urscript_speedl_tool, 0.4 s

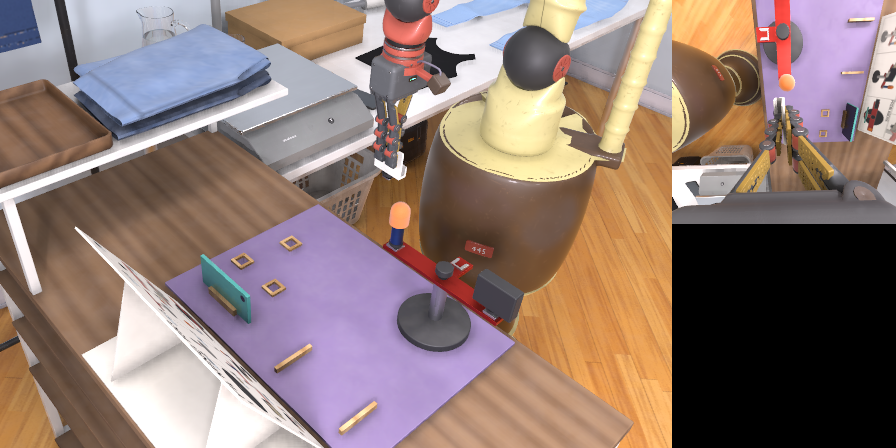R 124 617 974, -1 100 1, -73 0 -69, 3. Camera 1741, 3 62 78, 100 -5 0

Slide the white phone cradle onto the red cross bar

speedl(in_tool([0.218, -0.081, 0.014, 0.00, 0.00, 0.00]), a=5)
rq_move(255)
